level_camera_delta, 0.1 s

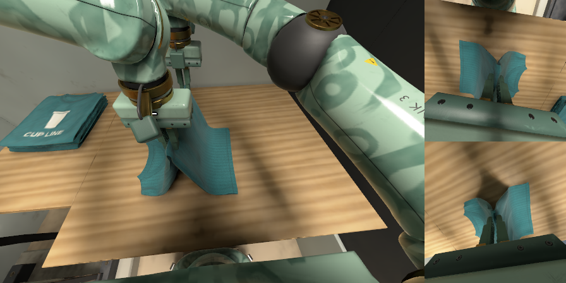R -86 247 412, -1 100 0, 100 1 -2, 7. L -90 248 189, 0 100 0, -100 0 0, 8. Base. Head -5 52. Camera 483, 0 79 62, 100 0 0

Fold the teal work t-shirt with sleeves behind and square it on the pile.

R499492499500501500499 L497492499500501500498 B500500500 E501500
